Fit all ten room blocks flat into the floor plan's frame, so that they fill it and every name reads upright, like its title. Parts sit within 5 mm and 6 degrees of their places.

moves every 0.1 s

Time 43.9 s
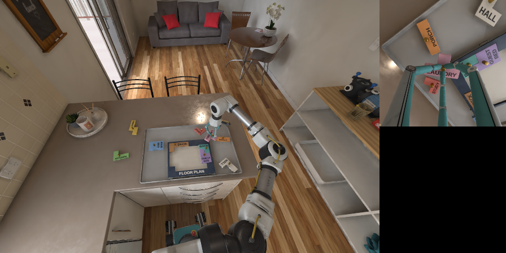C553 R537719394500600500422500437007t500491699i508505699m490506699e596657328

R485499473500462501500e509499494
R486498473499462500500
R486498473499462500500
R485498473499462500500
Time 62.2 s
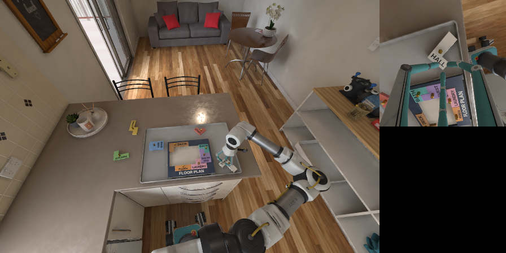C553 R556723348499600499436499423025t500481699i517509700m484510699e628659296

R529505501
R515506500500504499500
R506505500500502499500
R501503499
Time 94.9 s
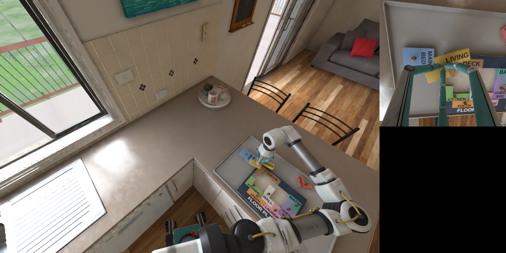C553 R610720343515599501523498403007t500489698i509505699m492505699e640655263

R506499440499522501500
R504502453499516501500
R502505466499511500500
R501507482499506500500
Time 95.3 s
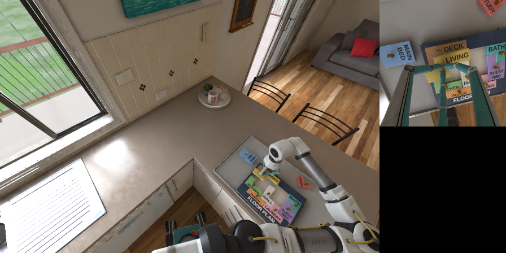C553 R612720327514599498502498400007t500489698i509505699m492505699e641656249

R500506492
R500504497
hold
hold
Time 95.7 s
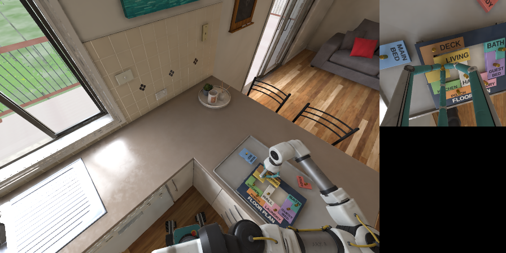C553 R613722325514599497499497400007t500489698i509505699m492505699e641655247

hold
hold
hold
R499498500
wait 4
R499499499
hold
hold
hold
R499502499499501499500
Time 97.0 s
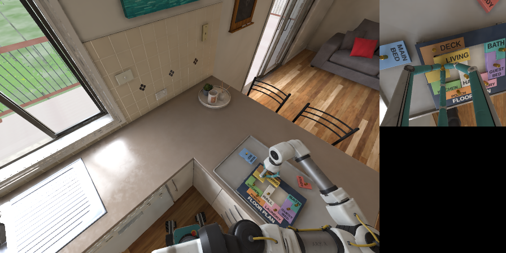C553 R613723325514599497499497400007t500489698i509505699m492505699e641655247

R499505499498502498500t500512496i481489491m517488492
R499510499498502497500
R499511499
R499510499499501499500
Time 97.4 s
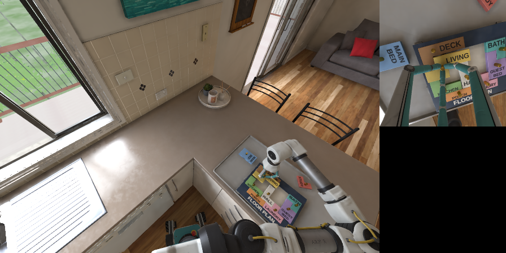C553 R613725325517598495497495400007t500489698i508505699m491505699e641655249

R499508498
R499506498
R499505499
R499504499
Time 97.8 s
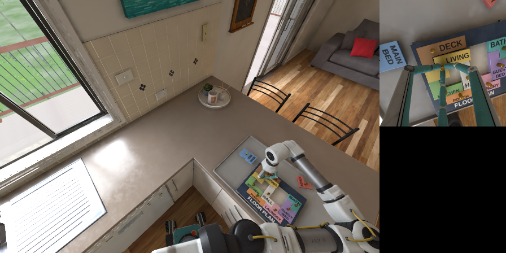C553 R613728325517598494497494400007t500489698i508505699m491505699e641655249

R499504499
R498503501
R498502502
R498501502
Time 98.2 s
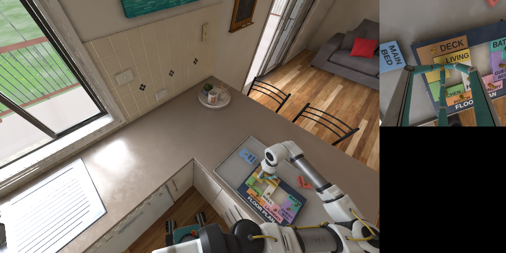C553 R613730325517598494497494400007t500489698i508505699m491505699e641655250

R498501501
R498501500
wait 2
R498499500t500509497i486491494m513491494
R498498500t500503499i495497498m505497498
R498497500t500499500i501500500m499500500
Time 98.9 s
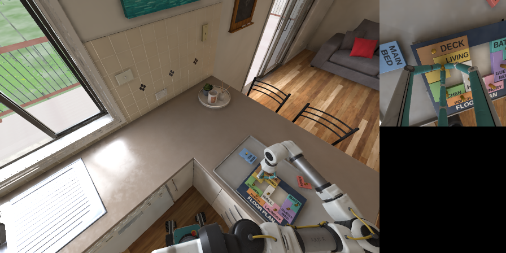C553 R613730326517598494496494400008t500489698i509505699m492506699e641655251

R498496500t500499500i501500500m499500500
R499493500t500498500i501500500m498500500
R499490499t500498500i501501500m498501500
R499487499t500495500i504503499m495503500e501503496
